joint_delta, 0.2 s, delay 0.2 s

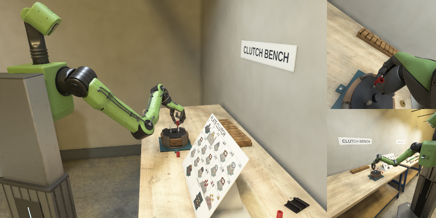R joints 22 35 97 -103 62, 514 -453 131, 1 0 -100, 34 -94 0, 10, tips 15 35 124, 24 60 126, 6 58 125, -10 43 56. Torso joints 779. Base. Camera -738 -783 646, 90 30 -32, 30 -95 -5

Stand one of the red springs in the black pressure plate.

R493499494514500490t500511497i498491497m500496498r500500500
